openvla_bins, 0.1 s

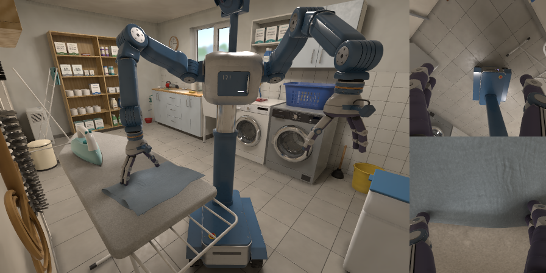R -257 148 768, 6 95 30, -56 28 -78, 126, tips 0 -82 142, 12 81 144, -12 81 143. L 365 27 533, 0 94 35, -100 0 1, 126, tips 0 75 145, 12 -74 147, -12 -74 147. Camera 1296, 0 -94 -34

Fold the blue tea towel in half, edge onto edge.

128 128 129 128 128 128 255 128 128 128 128 128 128 128 128 128 128 128 128 128 128 128 255 128 128 128 128 128 128 128 128 128
